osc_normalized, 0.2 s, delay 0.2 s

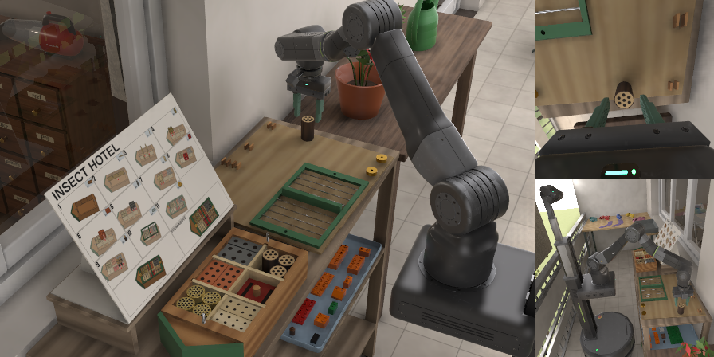R 587 -408 928, 0 0 -100, 100 -7 0, 54. Base. Camera -94 1282 1995, 35 -74 -58, -90 -43 0

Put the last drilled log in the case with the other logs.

[0.001, 0.001, -0.006, 0.000, 0.000, 0.000, 0.01, 0.000, 0.000, 0.000]
